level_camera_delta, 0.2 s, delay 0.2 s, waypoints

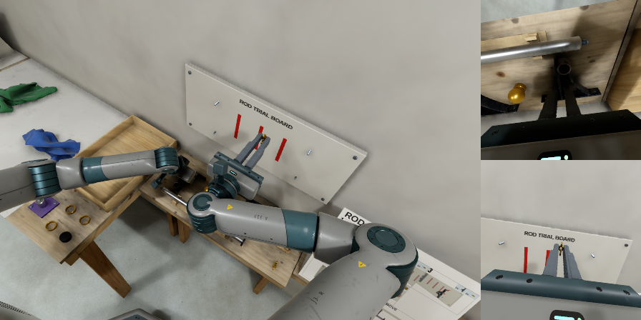R 133 534 481, 52 0 85, 85 0 -52, 12. L -81 929 605, 21 90 37, -86 -1 52, 17. Base. Camera 951, 11 79 60, 99 -14 0

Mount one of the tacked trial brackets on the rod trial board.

R501500500500499501495 L499500497514501491500 B500500500
